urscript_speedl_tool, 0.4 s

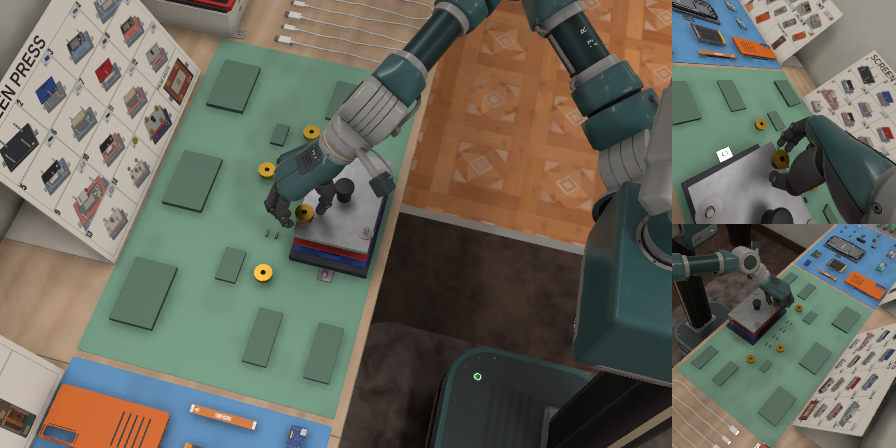R -29 963 566, 0 100 0, -95 0 -30, 37, tips 15 21 125, 24 73 126, 6 72 126, -10 40 66, -21 39 60. Base. Camera 1051, 2 87 49, 100 -2 0

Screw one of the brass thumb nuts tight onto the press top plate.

speedl(in_tool([0.000, 0.002, 0.001, 0.00, 0.00, 0.06]), a=5)
rq_move(194)
set_thumb([0.001, 0.015, -0.002])
set_index([-0.002, -0.024, -0.002])
set_middle([0.000, -0.016, -0.002])
set_ring([0.000, 0.000, 0.000])
set_little([0.000, 0.000, 0.000])
set_base([0.000, 0.000, 0.000])
